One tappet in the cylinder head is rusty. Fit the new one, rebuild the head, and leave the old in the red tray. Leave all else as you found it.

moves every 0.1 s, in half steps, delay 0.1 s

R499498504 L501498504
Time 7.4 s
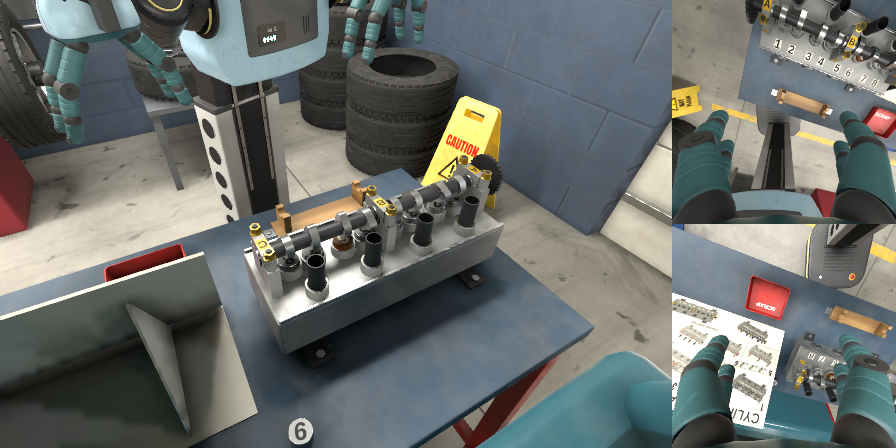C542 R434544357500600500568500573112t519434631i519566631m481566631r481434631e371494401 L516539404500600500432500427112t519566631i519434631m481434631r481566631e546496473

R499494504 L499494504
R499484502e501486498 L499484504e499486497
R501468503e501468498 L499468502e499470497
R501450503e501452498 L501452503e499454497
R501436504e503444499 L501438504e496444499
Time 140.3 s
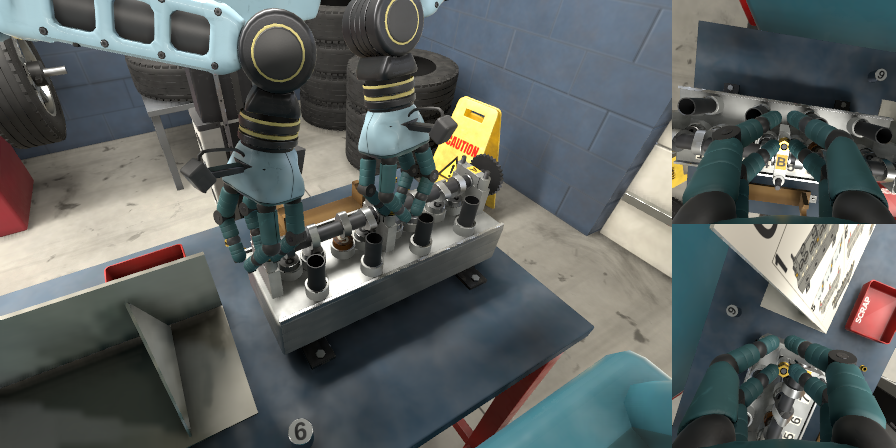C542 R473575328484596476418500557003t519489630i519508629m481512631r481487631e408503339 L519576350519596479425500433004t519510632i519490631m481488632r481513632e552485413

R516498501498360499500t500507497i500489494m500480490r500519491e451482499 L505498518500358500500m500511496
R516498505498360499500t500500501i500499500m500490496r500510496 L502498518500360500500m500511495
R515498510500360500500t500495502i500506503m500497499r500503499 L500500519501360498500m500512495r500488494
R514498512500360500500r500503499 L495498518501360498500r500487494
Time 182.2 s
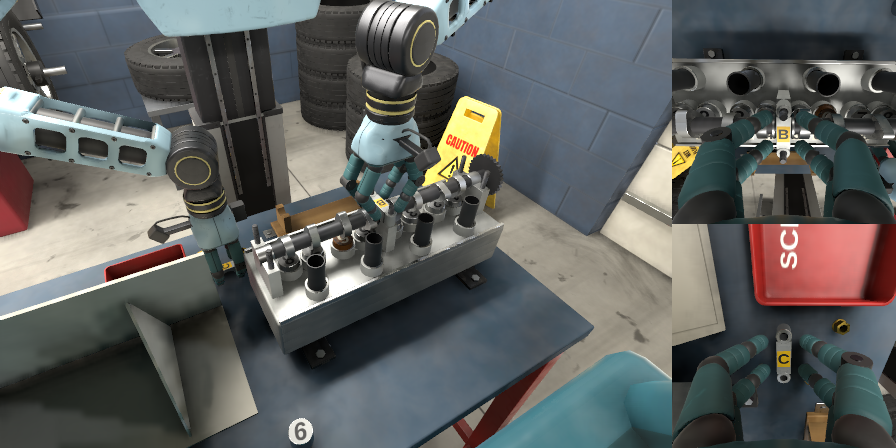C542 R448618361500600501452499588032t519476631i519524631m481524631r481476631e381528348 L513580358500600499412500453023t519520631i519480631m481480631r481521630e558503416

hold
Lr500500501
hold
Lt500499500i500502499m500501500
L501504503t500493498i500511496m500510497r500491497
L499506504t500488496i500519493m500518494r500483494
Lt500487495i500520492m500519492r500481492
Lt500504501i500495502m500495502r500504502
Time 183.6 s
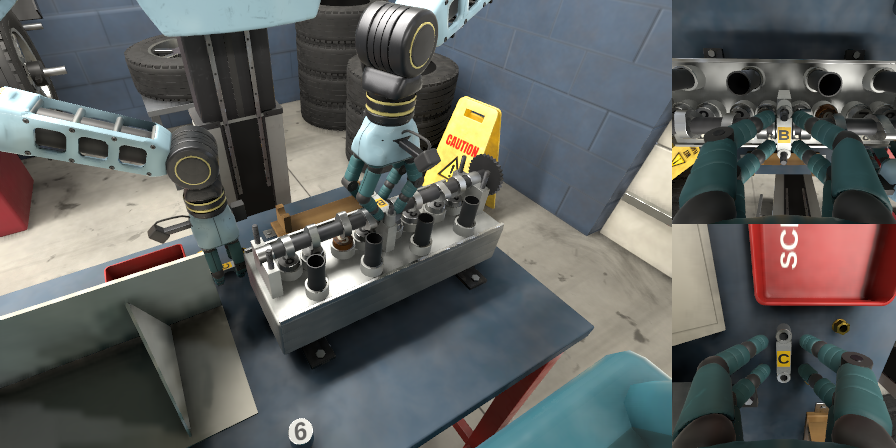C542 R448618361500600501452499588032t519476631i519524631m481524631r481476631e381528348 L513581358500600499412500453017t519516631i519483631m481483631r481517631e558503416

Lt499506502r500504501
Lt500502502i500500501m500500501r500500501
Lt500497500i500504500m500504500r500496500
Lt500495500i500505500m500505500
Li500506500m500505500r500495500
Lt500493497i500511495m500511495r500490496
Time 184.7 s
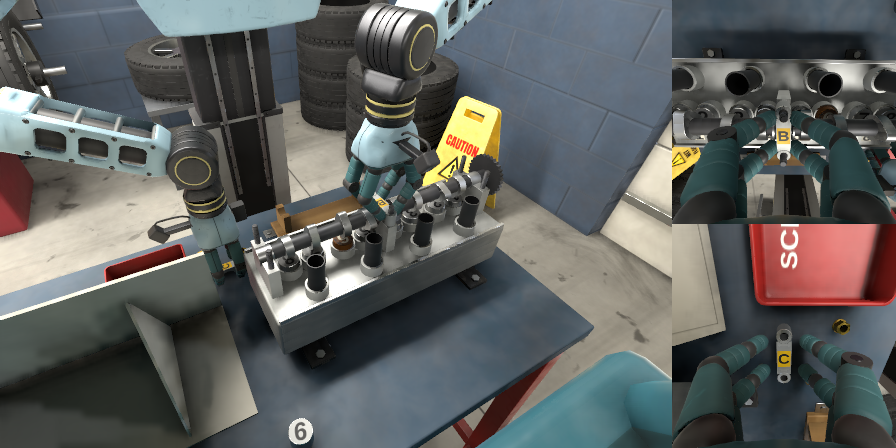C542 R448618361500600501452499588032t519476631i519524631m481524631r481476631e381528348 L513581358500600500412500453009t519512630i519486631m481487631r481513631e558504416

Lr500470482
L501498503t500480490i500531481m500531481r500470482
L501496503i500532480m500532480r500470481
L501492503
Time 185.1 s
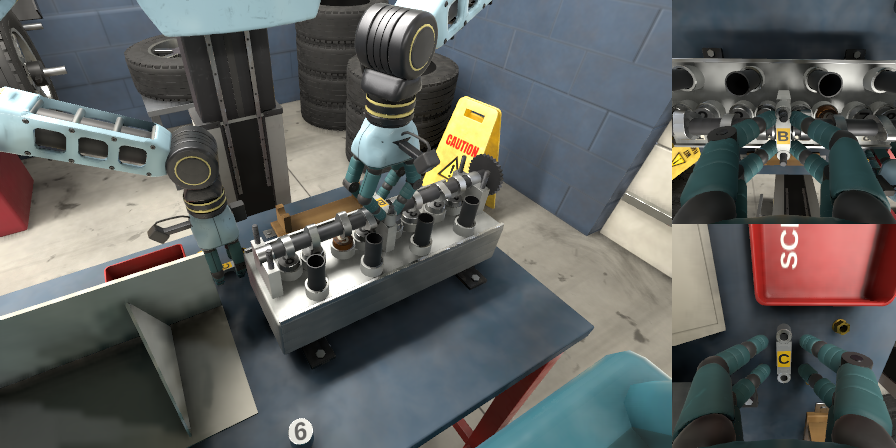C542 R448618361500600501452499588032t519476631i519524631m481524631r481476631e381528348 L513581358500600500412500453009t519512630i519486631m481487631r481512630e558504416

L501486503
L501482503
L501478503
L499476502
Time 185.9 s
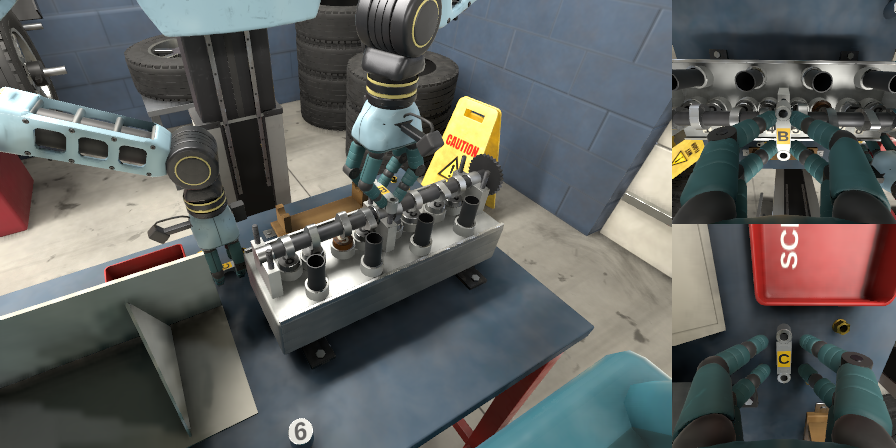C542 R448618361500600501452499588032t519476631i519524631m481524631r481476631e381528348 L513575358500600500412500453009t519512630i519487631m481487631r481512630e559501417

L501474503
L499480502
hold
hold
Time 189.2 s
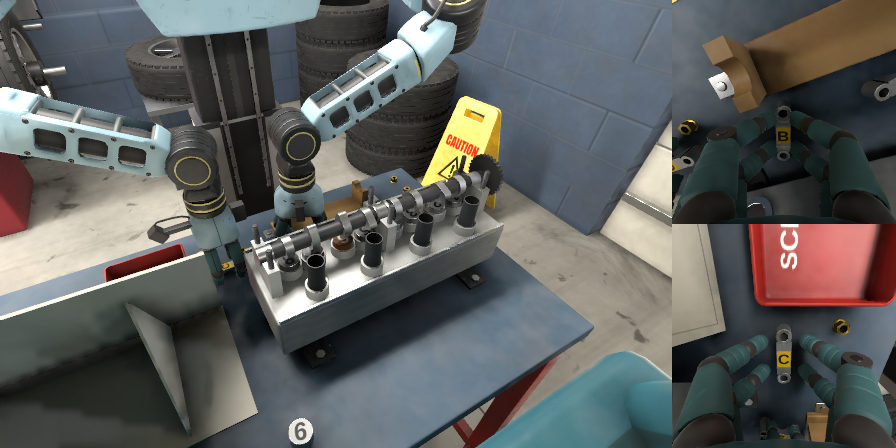C542 R448618361500600501452499588032t519476631i519524631m481524631r481476631e381528348 L481619377499600501599500513009t519512630i519487631m481487631r481512630e541529410

Lt500501500i500501500m500501500r500500499
Lt500502500i500498500m500498500r500502500
Lt500504500i500496500m500496500r500504500
L502500501t500509500i500491500m500490500r500509500
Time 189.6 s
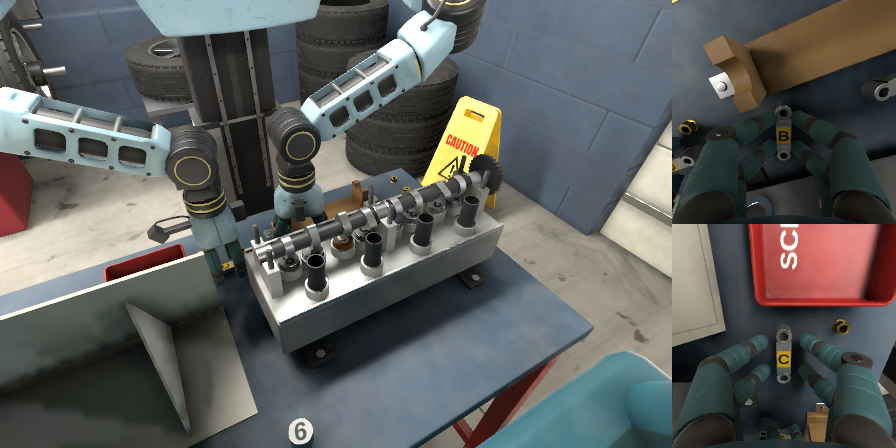C542 R448618361500600501452499588032t519476631i519524631m481524631r481476631e381528348 L481619377499600501599501513014t519514630i519484631m481485631r481515631e541529410

Lt500510500i500490499m500490499r500509500
Lt500507501i500494500m500493500
hold
hold
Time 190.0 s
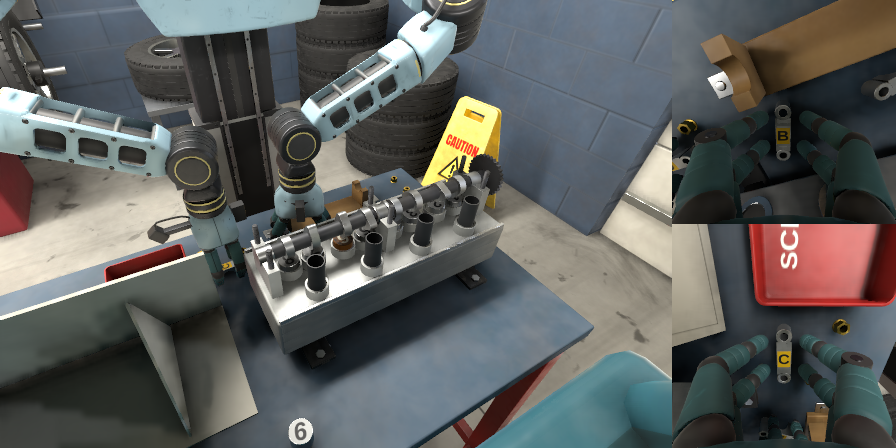C542 R448618361500600501452499588032t519476631i519524631m481524631r481476631e381528348 L481619377499600501599500513032t519524631i519476631m481476631r481524631e541529410

hold
R501470503t500503499i500496499m500496499r500505499 L501472503t500497499i500504499m500504499r500496499
R501440503t500509497i500487496m500486496r500514496 L501442503t500489497i500515496m500516496r500485496
R504402501t500504500i500495499m500494499r500506499 L501406503500502500500t500496499i500505499m500505499r500496499e526448493
R510376499498500499500t500509497i500486495m500486495r500514495 L503384502501506498500t500490497i500515495m500515495r500485496
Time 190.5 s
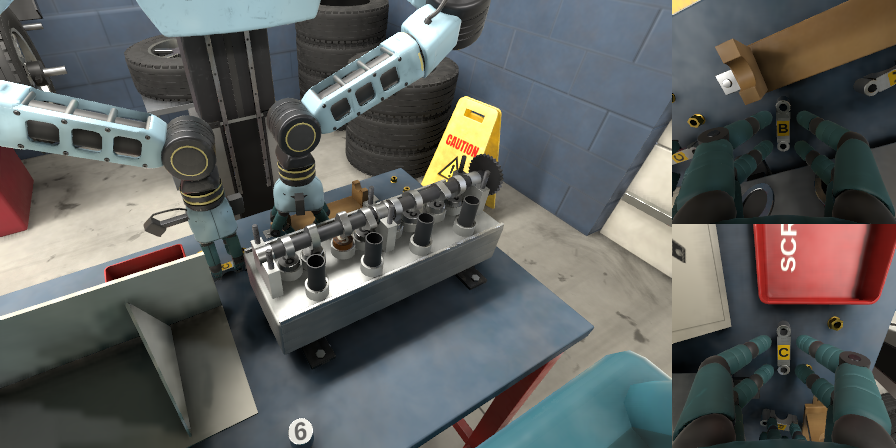C542 R448613361500600501452499588020t519481629i519518629m481517629r481483630e380527348 L481614377499600501599501513019t519518630i519483629m481483629r481517629e542527410

R523360494494500498500t500497502i500505502m500505502r500494502 L516366498501526496500t500504501i500494502m500494502r500505502
R542354487491500496500 L531360496501548491500t500504502
R561354480487500494500i500508503r500491503e534450474 L554362490499566487500i500491503r500509503
R577362474486500493500e553450470 L574368486498578484500
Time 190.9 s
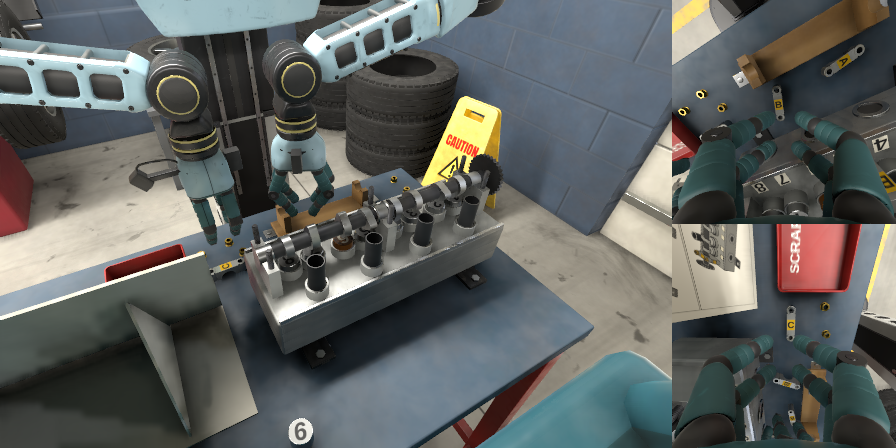C542 R452591359502600497452503588022t519480631i519519630m481518630r481482631e378519346 L484592376502600500600498497022t519520631i519482630m481482630r481518630e547516409

R598386467486500493500t500499500 L594380480498584484500
R618414458484500492500 L610396479497588483500
R636450453484500492500 L625424474494588484500
R640484451484500492500 L638454471491588485500
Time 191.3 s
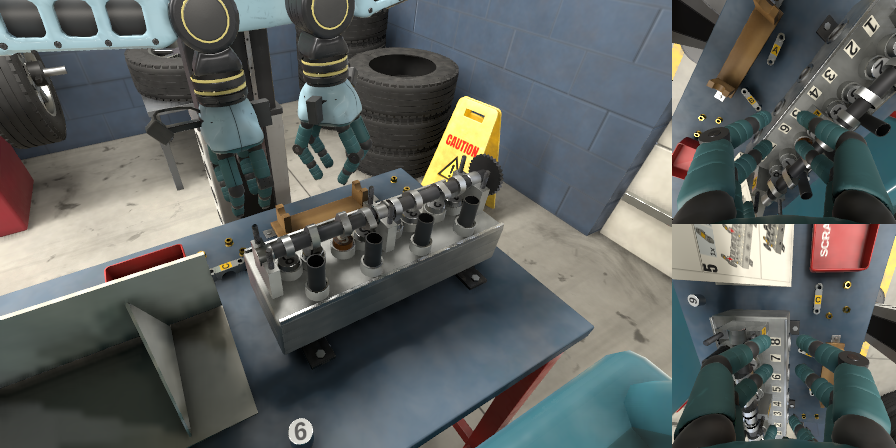C542 R468573353506599489452512587025t519479631i519521631m481520631r481479631e389513341 L499574373509599495587490452025t519521631i519479631m481479631r481521631e556502414

R616526461487500494500 L644486470490584486500
R582560473490502493500 L637512473490578489500
R543570485 L600546482491558492500e535512559
R516562494 L559574491494536494500e517524525
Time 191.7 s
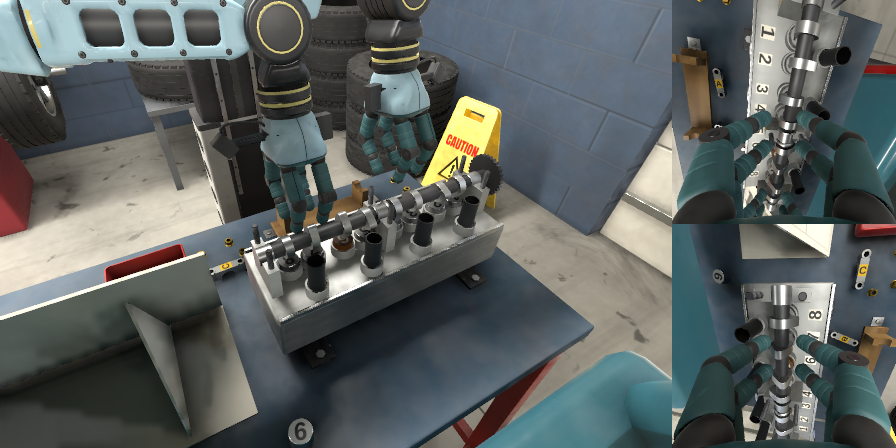C542 R486577346508598483453519586026t519479631i519521631m481521631r481479631e406514341 L521572367510598485556482419025t519521631i519479631m481479631r481521631e566498427

R503544499 L524578496
R497528501 L506564499
R497514501 L500542500
L499526502
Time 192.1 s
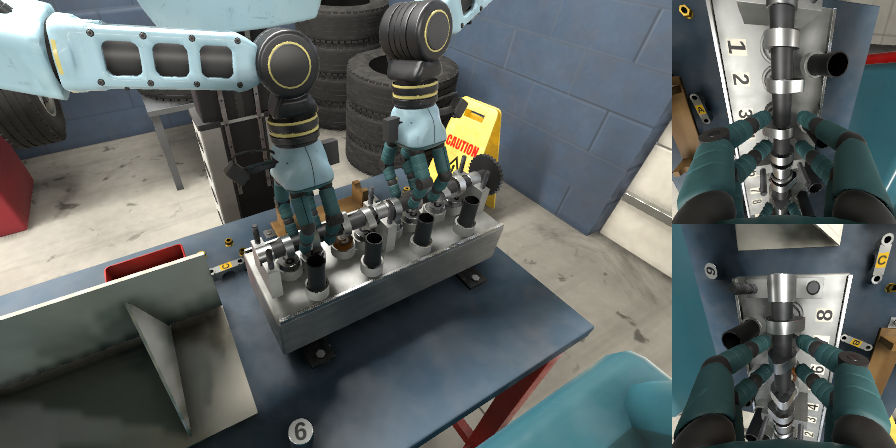C542 R488585346510598482454520586026t519479631i519521631m481521631r481479631e408518342 L527583366510598482546480414025t519521631i519479631m481479631r481521631e568501430

L499512502
hold
hold
hold
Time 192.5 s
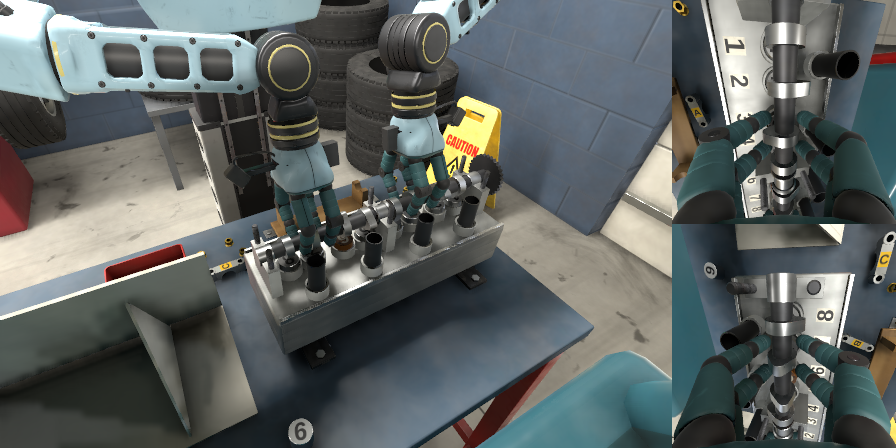C542 R488585346510598482454521586026t519479631i519521631m481521631r481479631e408518342 L527585366510598482546479414025t519521631i519479631m481479631r481521631e567503430

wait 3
Rt500505500i500496500m500495500r500505500 Lt500495500i500504500m500505500r500495500
hold
Rt500505500i500495500m500495500r500505500 Lt500494500i500504500r500495500
Rt500500499i500495500m500495500r500500499 Lt500499500i500504500m500505500r500495500
R498500503t500505498i500494498m500494498r500508497 Lt500498500i500501500m500501500r500499500
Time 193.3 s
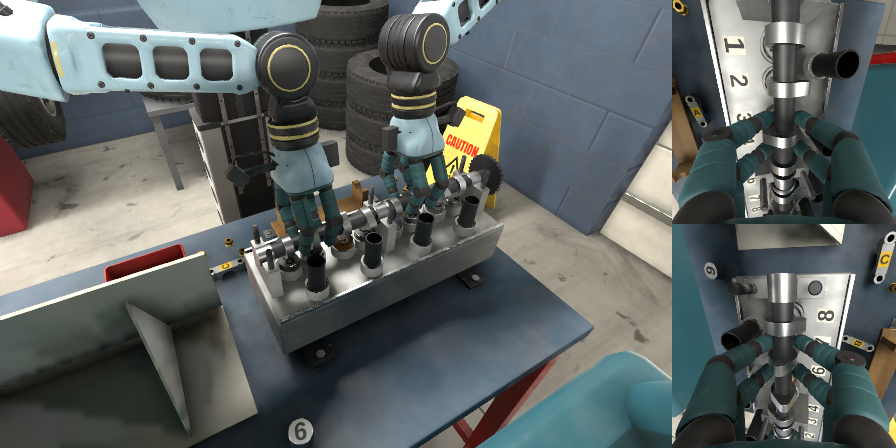C542 R488585345510598482454521586019t519482632i519517631m481517631r481482632e408518342 L527585366510598482546479414018t519517632i519482631m481483631r481517631e567503430

Rt500515494i500481492m500480491r500522491 L498500503t500489495i500514494m500515494r500486494
Rt500524489i500470483m500469482r500534481 Lt500480491i500526487m500527486r500473486
Rt500525487i500467480m500466479r500537478 Lt500477489i500531483m500532482r500468482
Rt500524488 Lt500478489r500469482
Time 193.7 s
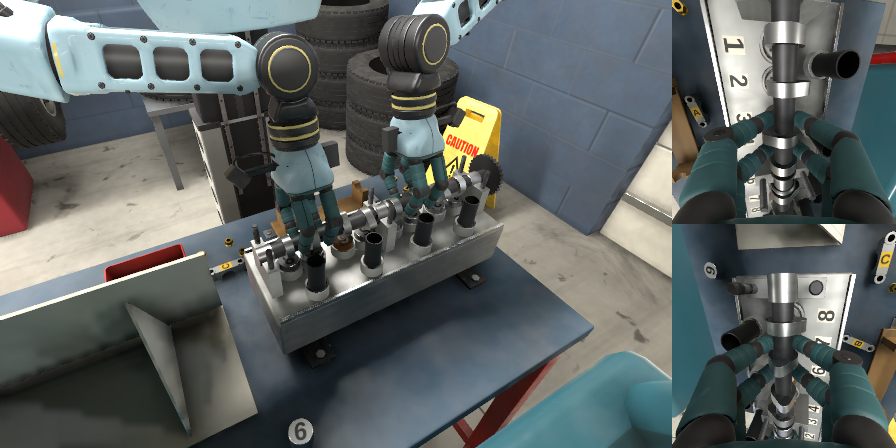C542 R488585345510598482454521586014t519484630i519514630m481514631r481484631e408518342 L527586366510598482546479414014t519515631i519485630m481485631r481515630e567503430

Rr500535479 Lt500478488i500531482m500532481r500468481
Ri500467479m500466478
hold
Lt500477488i500532481m500533480r500467480
Li500533480m500534479r500466479
R498496503 L498494503t500476488
R498494503 L497492505
R497490505 L497486505
R497484505 L496478507
R497480505 L496472507
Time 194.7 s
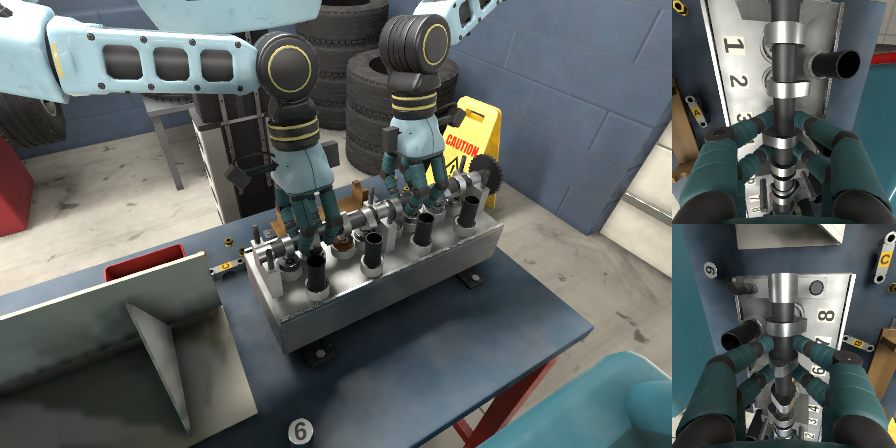C542 R488585345510598482454520586014t519485630i519514630m481514631r481484631e408518342 L527586366510598482546480414013t519515630i519485630m481485630r481515630e568503430

R498476503 L496470507
R496478502 L495470504
R496480502 L496474502
R497486501 L497478501
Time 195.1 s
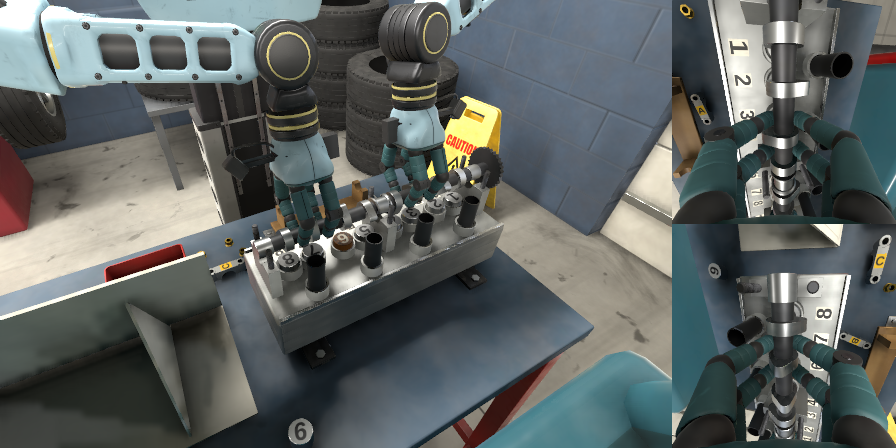C542 R488582346510598482454521586014t519485630i519514630m481514631r481485631e408517341 L526582367510598482546480414013t519515630i519485630m481485630r481515630e568502431

R499490502500500500500 L498476503
R498490503 L498478503
hold
hold
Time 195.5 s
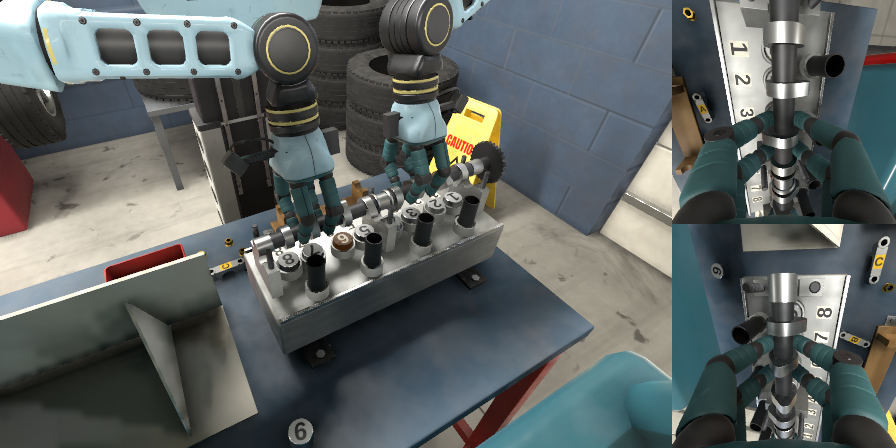C542 R488580345510598482453521586014t519485630i519514630m481514631r481485631e408517341 L527580367510598482546479414013t519515630i519485630m481485630r481515630e568501431

hold
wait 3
R495498504 L495490504
hold
hold
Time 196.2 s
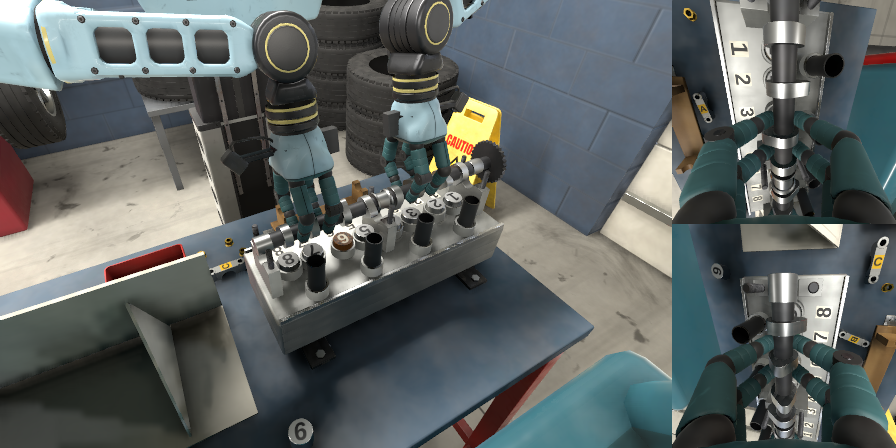C542 R488580346510598482454521586014t519485630i519514630m481514631r481484631e407516341 L527580366510598482546479414013t519515630i519485630m481485631r481515630e568501431

R496498502
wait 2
R496482502 L495474504
R496466507 L493458507
R488450518 L488442518
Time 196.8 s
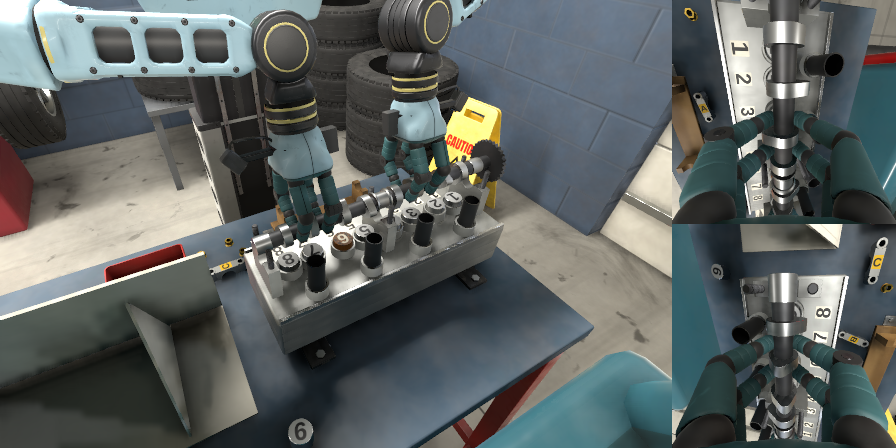C542 R488580346510598482454521586014t519485630i519514630m481514631r481485631e407516341 L526580367510598482546480414013t519515630i519485630m481485631r481515630e568501431

R479446536 L479440536
R465460561e491482496 L465454561
R452480581t500522489m500466477e491488499 L452474581e508488520
R442508589e478508500 L441502590e503502509
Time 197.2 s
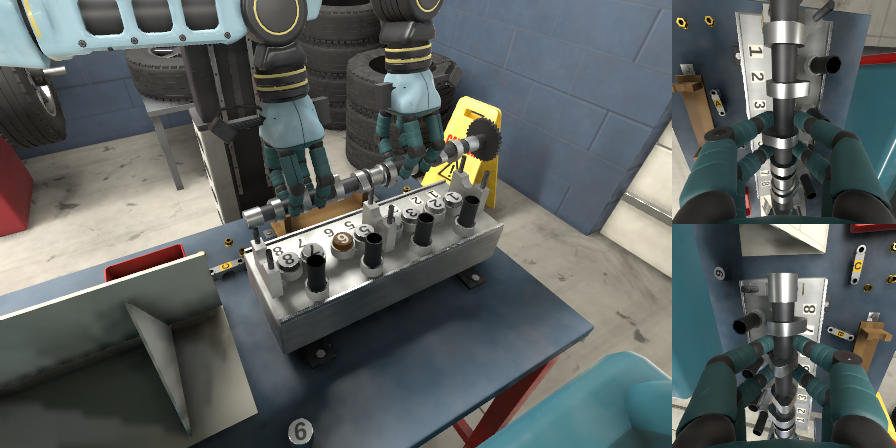C542 R485573350511598482454521586014t519485630i519514630m481514631r481485631e405513340 L524572371510598482546479414013t519515630i519485630m481485631r481515630e569498434

R434532586e476520504 L433526588e498514492
R430554578 L428546580e490528475
R427564572 L427558572t500477489m500535478
R426570569 L426562569
